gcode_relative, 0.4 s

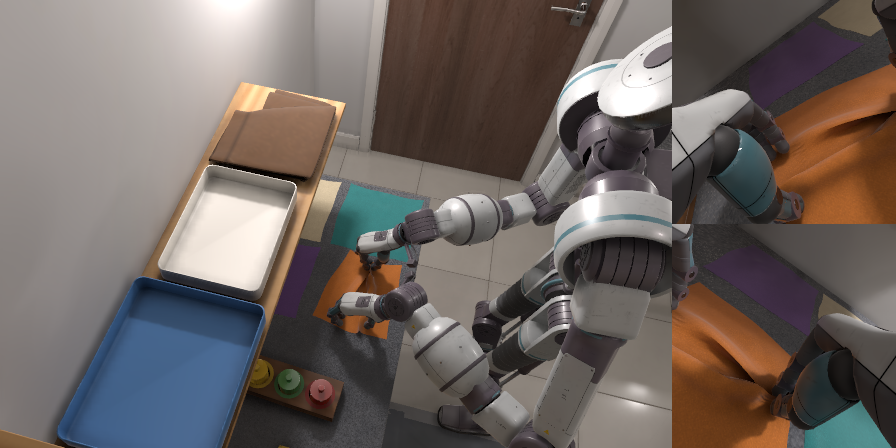R 477 -28 22, 3 1 -100, 100 -4 3, 0, tips 22 44 154, 28 62 155, 5 61 154. L 482 164 23, 3 0 -100, -100 3 -3, 55, tips 21 -20 154, 30 -95 154, 6 -96 155. Base. Camera 420 898 1522, 10 -57 -82, -97 -23 4

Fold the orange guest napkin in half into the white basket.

T2 G91 G1 X2.8 Y0.1 Z-0.5 A0.3 B0.6 C0.0 S63.5
T2 M100 (thumb) -0.2 3.8 0.0
T2 M100 (index) 0.0 -4.0 0.0
T2 M100 (middle) -0.1 -3.8 -0.3
